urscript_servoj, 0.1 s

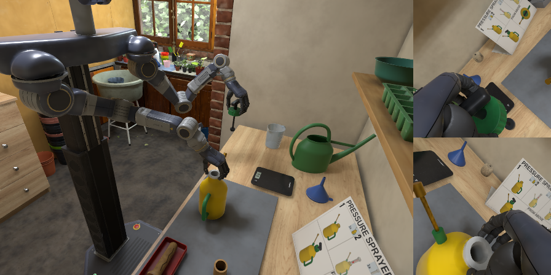R joints -86 61 88 78 -55 -49 -10, 485 121 238, 0 0 -100, 97 26 0, 50, tips 15 15 124, 21 81 126, 4 79 126, -13 71 122, -27 74 109. L joints 64 48 -30 98 53 -104 -23, 457 413 410, 0 0 -100, -97 26 0, 56, tips 15 -13 124, 21 -84 126, 4 -83 125, -13 -76 121, -28 -78 109. Torso joints 752. Base. Camera 735 -578 855, -33 79 -51, 91 42 5
servoj([-1.5068, 1.0645, 1.5361, 1.3681, -0.9615, -0.8581, -0.1696]) # right
rq_move(123) # right
set_thumb([0.015, 0.015, 0.124]) # right
set_index([0.021, 0.081, 0.126]) # right
set_middle([0.004, 0.079, 0.126]) # right
set_ring([-0.013, 0.071, 0.122]) # right
set_little([-0.027, 0.074, 0.109]) # right
servoj([1.1247, 0.8345, -0.5226, 1.7091, 0.9183, -1.8095, -0.3994]) # left
rq_move(107) # left
set_thumb([0.015, -0.013, 0.124]) # left
set_index([0.021, -0.084, 0.126]) # left
set_middle([0.004, -0.083, 0.125]) # left
set_ring([-0.013, -0.076, 0.121]) # left
set_little([-0.028, -0.078, 0.109]) # left
set_torso([0.752])
set_base([0.000, 0.000, 0.0000])

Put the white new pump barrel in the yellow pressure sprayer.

servoj([-1.5074, 1.0649, 1.5356, 1.3692, -0.9623, -0.8590, -0.1698]) # right
rq_move(78) # right
set_thumb([0.015, 0.003, 0.123]) # right
set_index([0.021, 0.092, 0.125]) # right
set_middle([0.004, 0.090, 0.125]) # right
set_ring([-0.013, 0.085, 0.122]) # right
set_little([-0.027, 0.090, 0.109]) # right
rq_move(146) # left
set_thumb([0.017, -0.049, 0.116]) # left
set_index([0.020, -0.060, 0.121]) # left
set_middle([0.005, -0.070, 0.123]) # left
